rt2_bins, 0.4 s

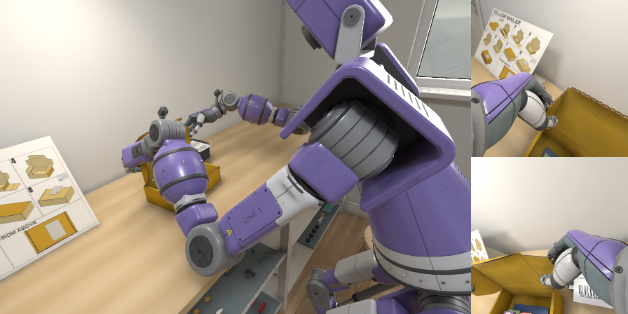R 676 -146 161, 2 86 -51, 99 -9 -11, 25, tips 15 27 124, 21 66 125, 4 67 125, -12 66 122. L 648 110 169, 45 -56 -69, -73 -68 8, 19, tips 15 -30 124, 21 -63 126, 4 -64 125, -12 -63 122. Base. Camera 55 566 516, 44 -77 -45, -88 -48 -4

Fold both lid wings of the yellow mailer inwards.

0 128 128 128 128 128 128 221 128 132 128 128 123 128 128 124 128 128 122 128 128 128 128 128 128 128 233 128 124 128 128 128 127 128 133 128 128 134 128 128 128 128
